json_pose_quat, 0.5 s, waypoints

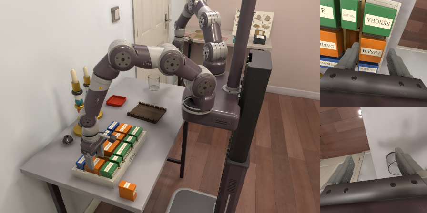R 354 -546 239, 0 0 -100, 0 100 0, 94. L 429 417 98, 1 0 -100, -1 100 0, 65. Base. Camera -69 995 813, 29 -80 -53, -94 -35 1
{"right": {"position": [0.354, -0.546, 0.239], "rotation": [0.001, 0.000, -1.000, -0.001], "gripper": 0.094}, "left": {"position": [0.429, 0.417, 0.098], "rotation": [0.004, -0.004, 1.000, 0.000], "gripper": 0.065}, "base": [0.000, 0.000, 0.000]}

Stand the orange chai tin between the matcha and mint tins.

{"right": {"position": [0.353, -0.546, 0.239]}, "left": {"position": [0.265, 0.468, 0.106], "rotation": [0.000, 0.009, 1.000, -0.002], "gripper": 0.046}}
